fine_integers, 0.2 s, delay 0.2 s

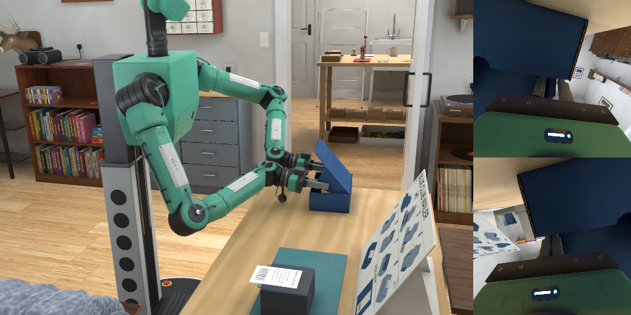R 647 -82 923, 99 -9 -14, 9 100 2, 2. L 656 97 922, 99 -2 -14, 2 100 -2, 24. Base. Camera 686 -1646 1563, -20 92 -32, 98 20 -4
64656,-8183,92269,889,17072,-512,202,65566,9739,92159,4,17107,-307,2399,0,0,0

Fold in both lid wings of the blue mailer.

64714,-8214,92116,885,17129,-617,0,62437,9893,92362,-11,17089,-300,2399,-1,6,2
